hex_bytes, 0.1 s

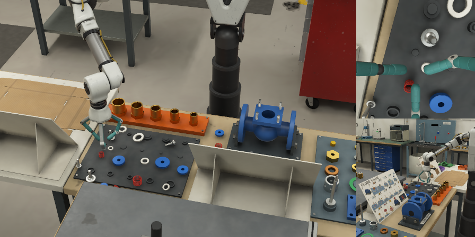R -311 1428 1530, 0 100 0, 91 0 -41, 30, tips 0 -21 168, 18 11 167, -18 11 167. Base. Camera 1445, -1 65 76, 100 2 0

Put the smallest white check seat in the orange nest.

80A81B85C7FF8007DDD4C800800800800800800800800800800800800
